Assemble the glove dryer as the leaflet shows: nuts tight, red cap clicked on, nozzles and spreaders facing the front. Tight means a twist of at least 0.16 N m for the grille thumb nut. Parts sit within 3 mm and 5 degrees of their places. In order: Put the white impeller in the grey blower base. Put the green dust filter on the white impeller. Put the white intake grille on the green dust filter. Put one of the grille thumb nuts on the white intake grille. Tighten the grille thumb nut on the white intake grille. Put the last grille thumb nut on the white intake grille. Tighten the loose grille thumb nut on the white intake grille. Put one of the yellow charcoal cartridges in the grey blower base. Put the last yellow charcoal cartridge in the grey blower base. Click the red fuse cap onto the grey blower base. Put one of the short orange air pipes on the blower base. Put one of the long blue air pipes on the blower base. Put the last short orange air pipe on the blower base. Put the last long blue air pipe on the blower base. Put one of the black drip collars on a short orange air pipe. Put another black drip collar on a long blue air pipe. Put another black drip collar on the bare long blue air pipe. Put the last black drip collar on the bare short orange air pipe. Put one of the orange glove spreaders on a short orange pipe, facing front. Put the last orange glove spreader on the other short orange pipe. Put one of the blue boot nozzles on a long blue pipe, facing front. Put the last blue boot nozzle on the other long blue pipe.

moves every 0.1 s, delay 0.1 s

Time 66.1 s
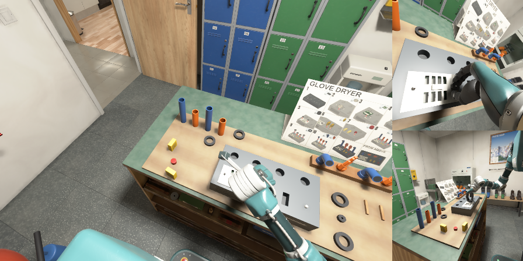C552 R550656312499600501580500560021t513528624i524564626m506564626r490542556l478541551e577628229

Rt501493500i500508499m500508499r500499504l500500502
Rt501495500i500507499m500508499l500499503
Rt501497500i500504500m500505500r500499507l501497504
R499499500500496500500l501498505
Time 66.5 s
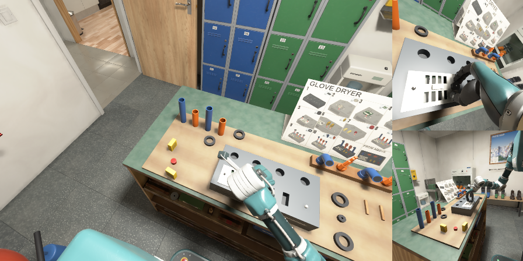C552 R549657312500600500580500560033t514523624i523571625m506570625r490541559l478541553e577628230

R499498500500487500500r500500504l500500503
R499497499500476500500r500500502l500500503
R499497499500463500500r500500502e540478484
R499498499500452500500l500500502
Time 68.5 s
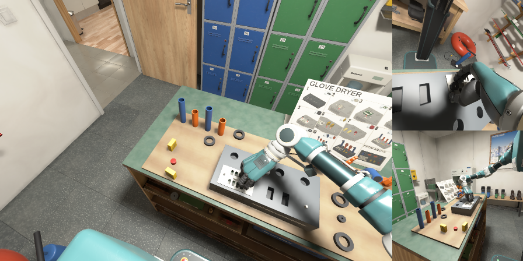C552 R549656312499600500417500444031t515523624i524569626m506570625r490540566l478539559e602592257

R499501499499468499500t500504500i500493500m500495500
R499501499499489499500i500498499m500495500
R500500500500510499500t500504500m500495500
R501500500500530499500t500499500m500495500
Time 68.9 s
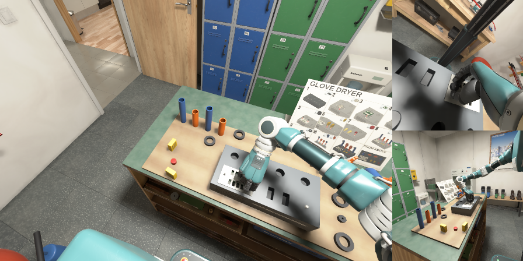C552 R549656312500600500450500413020t515528624i524564626m506563626r490540566l478539559e597591266

R500500499500543499500t500500499m500499500e519504471
R500500499500552499500t501505499i499495499m500496498
R500500499501558500500t501512498i499494499m500494497r500500497l501501498
R499500499501561500500t502515496i499493498m500492496
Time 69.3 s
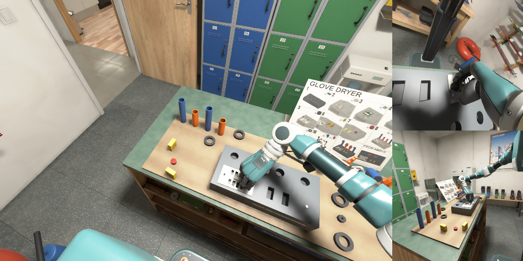C552 R550657312501600499413500450020t515528624i524564625m506562626r490540566l478539559e603593255

R499500499500561500500i499493498r500500497l501501497e522498451
R499500499500558500500i499492498m500491496r500500497
R498500498501555500500r500500497l500500498e509505458
R497500498501554500500r500500497l500500498e493526455
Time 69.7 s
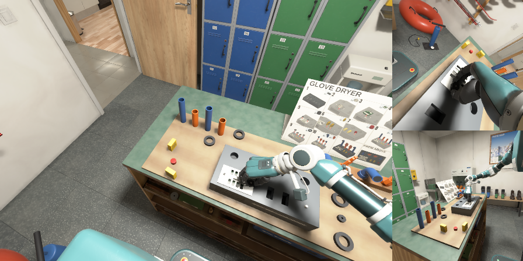C552 R550656312501600499405501530017t515530624i524563625m506562626r490540562l479540556e611593237

R497500498501554500500e477545455
R497501498501556500500t502514496r500501497l500501498e468549462
R497501498501557499500
R497501498500558499500
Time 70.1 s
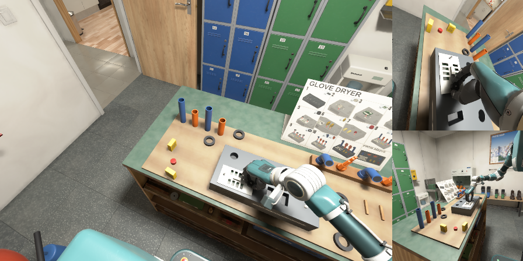C552 R549657312499600499451500587017t514530624i524562625m507562625r490540559l479540554e604607221

R497501499500560499500t504514497r499501498l500501498
R497501499501560499500
R497501499501557499500
R497501499500551499500t502509497i499495498m499495498
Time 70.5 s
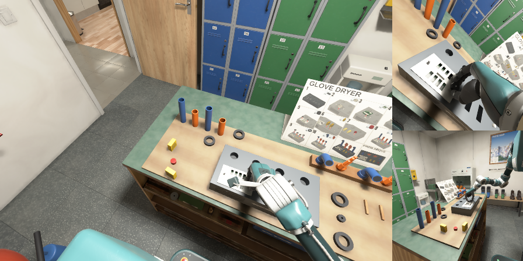C552 R549656312499600500530500595017t514530624i524562625m507562625r490542557l478542552e586624218

R497501499500541500500t500502500i500499500m500499500r500500501l500500501
R497501499500529499500t500499500i500501500m500501500
R498501499500515499500t500498500i500501500m501501500
R498501499t501498500i500502500m500501500
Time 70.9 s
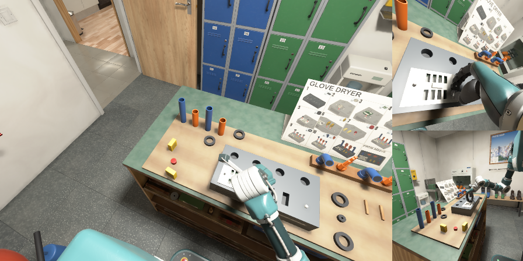C552 R550656312499600500575500566019t513529624i524563625m506563626r490542557l478542552e568633224

Rt501497500i500503500m500502500
Rt501494500i500507500m500508499r500500502l501499502
Rt501496500m500509499r500499504l501498503
Rm500505500l501498505
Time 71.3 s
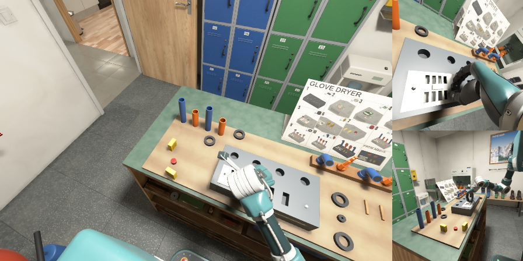C552 R549657312500600500580500560027t514525624i524567626m507567626r490541558l478542553e566633225

R499499500500498500500
R499498500500489500500r500500502l500499503
R499496499500478500500r500500502l500500502e527491490
R499497499500465500500r500500502e542483484
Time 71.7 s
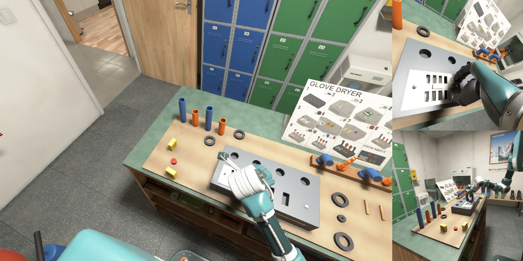C552 R549656312500600500576500564034t515523624i524571625m507572626r490540562l479540558e568633224

R500498499500454500500r500500502l501500501
R499500499500446500500r500500502
R499499500500442501500r500500502
R499499500499440501500
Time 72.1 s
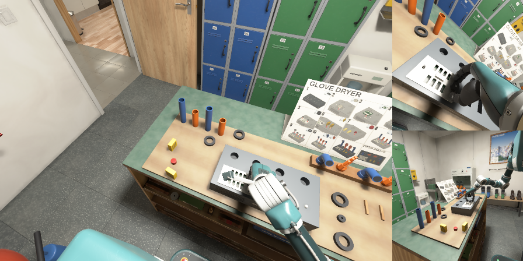C552 R549656312501600500527500596034t515523624i524571625m507572626r490540565l479539559e586624218

R500498500499440501500
R500498500500443502500
R499498501500447502500
R499499501500448502500e516475529
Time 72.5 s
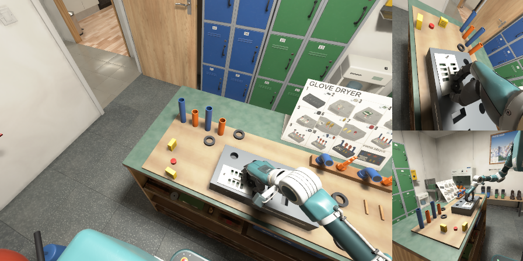C552 R549656312501600499448502585034t515523624i524571625m507572626r490540566l479539559e604607221

R499499501500448501500
R499498501500446501500
R498498500499443501500
R498499500499440501500
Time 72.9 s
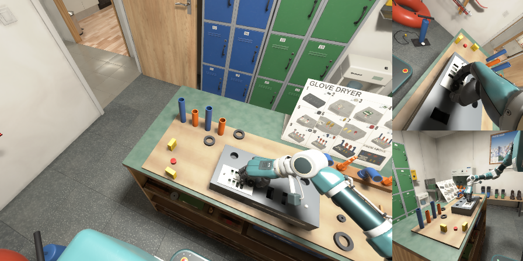C552 R550656312501600500404501529034t515523624i524571625m507572626r490540566l479539559e607600234

R497500500499439501500
R497500500499441501500t500505500i500495500m500494500
R498500500499445500500
R498500500499453500500t500505500i500494500m500494500
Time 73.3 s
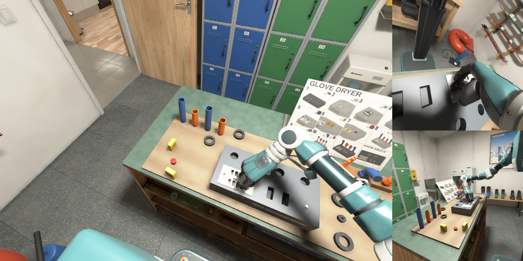C552 R549656312500600500414500449032t515523624i524570626m507571626r490540566l479539559e600598253

R498500500499463499500t500504500i500494500m500494500e484491528
Rt500504500i500494500m500494500
R500500500500504499500t500504500i500499500m500494500
R500501499500525500500t500501500i499497499m500498499
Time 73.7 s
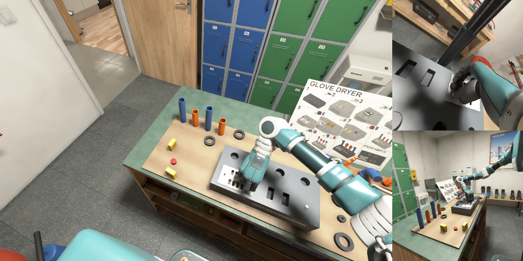C552 R549656312500600500450500414020t515529624i524565626m507563626r490540566l479539559e595596264

R500501499500540500500t500506498i499494498m499496498r500500499l500500499
R500501499500550499500t502511497i498492498m499494497r500500497l500500497
R500500499500557499500t503514496i499492498m499492497
R500500499500560500500r500500497e522504450
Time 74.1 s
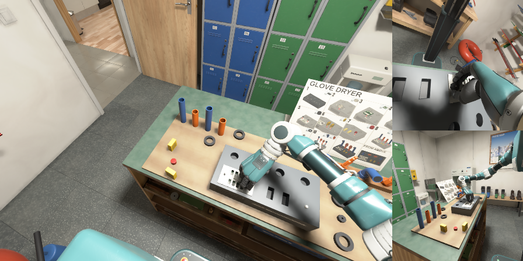C552 R549657312500600500416500446018t514530624i524563626m506562626r490540565l479539558e599599254

R500500499501561500500t503514496i499491498m500492497r500500497l501501498
R500500498501561500500l501501498
R499500498501560500500t504514496r500500497l501501498e507509451
R497500498500558500500l500500498e489528452
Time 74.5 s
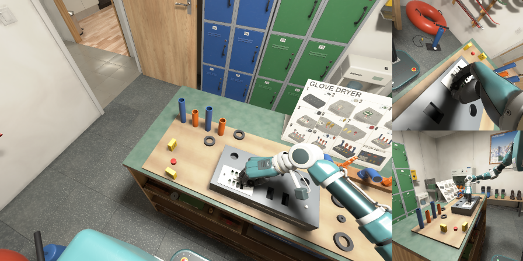C552 R550657312501600500403501526017t514530624i524563626m506562626r490540561l479540555e607600235

R497501498500556500500r500501497l500500498e474540456
R498501498501557500500e467540463
R497501498501559499500r500501498l500501498
R497501498501560499500
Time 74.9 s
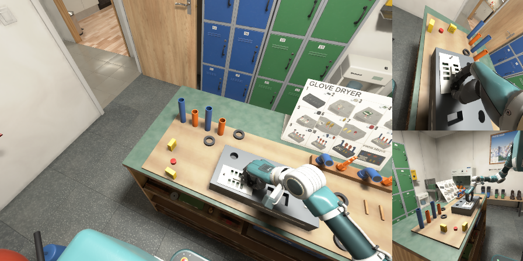C552 R549657312500600499450500586017t514530624i524562626m507562626r490541558l479540553e599613218

R497501498501561500500
R497501499501561500500t505514496r500501499l500501499
R497501499500558500500
R497501499500551499500t503509498i499495498m500495498
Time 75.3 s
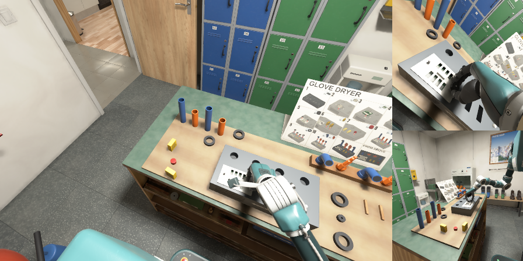C552 R549657312499600500520500598017t514530624i524563626m507562626r490541557l478541552e578628215

R497501499500540499500t501502500i500499500m500499500r500499500l500499500
R497501499500529500500t500499500i500501500m500501500r500499501l500499501
R497501499500516500500t500499500i500501500m500501500
Rt501498500i500502500m500501500
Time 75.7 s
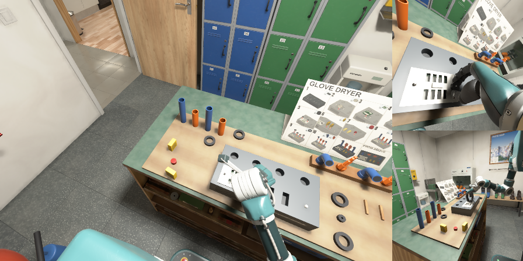C552 R550657312500600501577500564019t513529624i525564626m507563626r490541556l478541551e559636221

Rt501497500i500503500m500502500
Rt501493500i500508500m500507499r500500502l501500501
Rt501494500i499507500m500509499r500499504l501499504
Rt501497500i499505499l500499503
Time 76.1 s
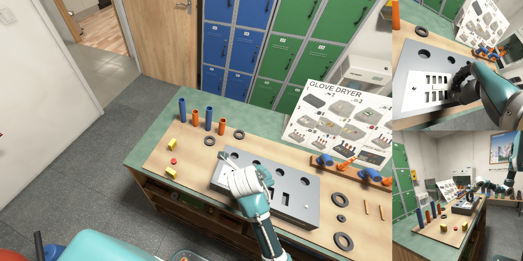C552 R549657312500600500580500560026t513526624i525567626m507567626r490541557l478541552e557636222

R500500499500498500500m500502500r500500506
R500498499500489500500t501500500m500499500l501498503
R500497500500478500500
R499497500500465500500i500499500r500500502l501499503e542488486
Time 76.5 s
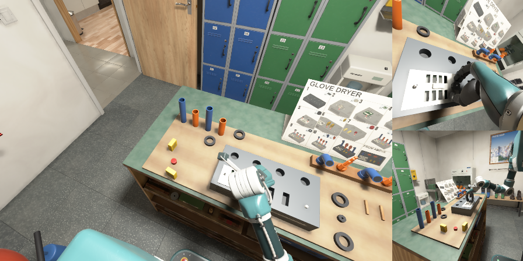C552 R550657312500600500577500564035t514522624i524572625m507573625r491540564l478540556e559636221

R499499500500455500500m500499500
R499499499500448500500
R499499499500444501500l500501501
R499499500499441501500
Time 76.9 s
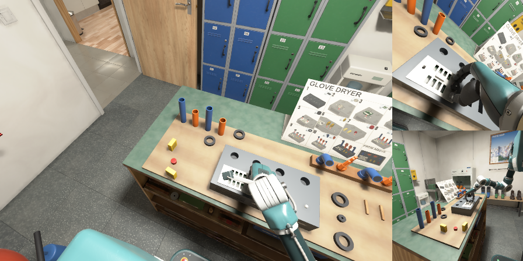C552 R549656312500600500529500596034t515522624i524571625m507571625r491540566l479538559e578629215

R499499500499441501500
R500498501500443501500
R500498500500444502500
R500498501500444502500
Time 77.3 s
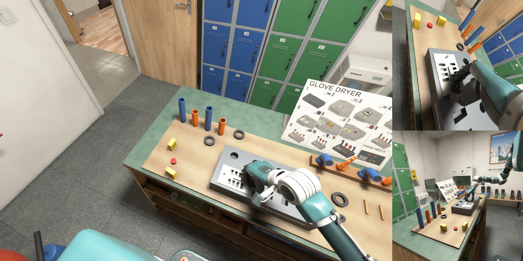C552 R549656312501600499450502587034t515522624i524571625m507571625r491540566l479539559e599613219

R499498501500444502500
R498499501500443501500
R498499500499442501500
R498499500499441501500
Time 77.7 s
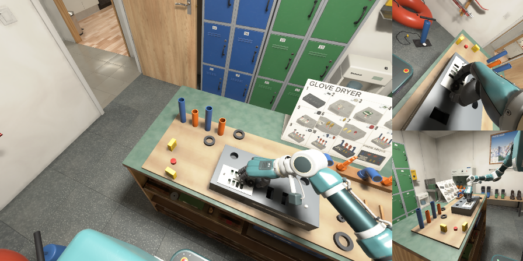C552 R550656312501600500404501526034t515522624i524571625m507571625r491540566l479539559e604605233

R498499501499441501500t500502500i500499500m500498500
R497500500499444500500t500505500i500496500m500495500
R498500500499448500500
R498501499499458500500t500504500i500496500m500495500
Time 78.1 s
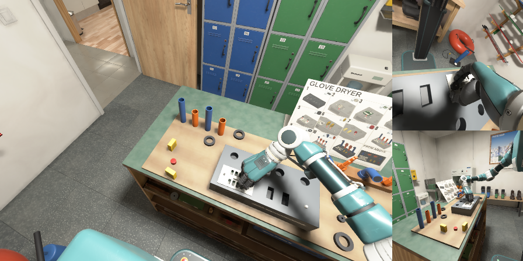C552 R549656312500600500414500449030t515524624i524570625m507569625r491540566l479539559e598603252

R498500500499470500500t500504500i500496500m500495500e492486526
R498500499500491499500t500504500i500496500m500495500
R500500500500512499500t500504500i500496500m500495500
R500500499500531500500t500502500i500501500m500500499
